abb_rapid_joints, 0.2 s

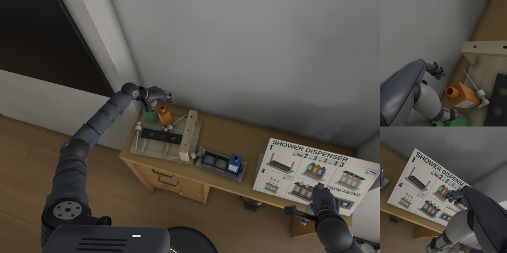R joints 81 92 -86 133 -121 60 -130, 430 -350 1143, 0 0 -100, 100 0 0, 96, tips 15 -12 123, 21 106 124, 4 106 125, -13 107 122, -28 104 102. L joints 46 43 -43 66 70 -54 -23, 653 341 986, 0 0 -100, -88 48 0, 75, tips 15 -2 124, 24 -92 125, 6 -92 126, -10 -40 66, -22 -39 60. Torso joints 860. Base. Camera 157 -108 1995, 40 24 -89, 42 -90 -6
T_ROB_R: MoveAbsJ [81.0,91.6,-86.2,133.1,-120.9,59.8,-129.9], vmax, fine, tool0;
T_ROB_R: g_MoveTo 96.0;
T_ROB_R: Set_thumb [15.0,-12.0,123.1];
T_ROB_R: Set_index [21.1,105.7,124.2];
T_ROB_R: Set_middle [4.0,106.3,125.3];
T_ROB_R: Set_ring [-12.5,106.7,121.6];
T_ROB_R: Set_little [-28.1,104.4,102.2];
T_ROB_L: MoveAbsJ [46.0,43.1,-42.6,65.9,70.3,-54.3,-23.2], vmax, fine, tool0;
T_ROB_L: g_MoveTo 75.3;
T_ROB_L: Set_thumb [15.2,-1.8,124.3];
T_ROB_L: Set_index [23.6,-92.0,125.5];
T_ROB_L: Set_middle [6.4,-92.3,125.5];
T_ROB_L: Set_ring [-9.7,-40.1,65.8];
T_ROB_L: Set_little [-21.7,-38.7,59.5];
Set_torso [860.4];
Set_base [0.0,0.0,0.0];

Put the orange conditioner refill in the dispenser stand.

T_ROB_L: MoveAbsJ [45.3,41.8,-42.7,63.9,70.2,-52.7,-24.5], vmax, fine, tool0;
T_ROB_L: g_MoveTo 64.7;
T_ROB_L: Set_thumb [15.2,-7.6,124.3];
T_ROB_L: Set_index [23.6,-87.1,125.5];
T_ROB_L: Set_middle [6.4,-87.4,125.5];
T_ROB_L: Set_ring [-9.8,-40.7,65.5];
T_ROB_L: Set_little [-21.5,-38.7,59.6];
Set_base [-0.2,0.0,0.0];
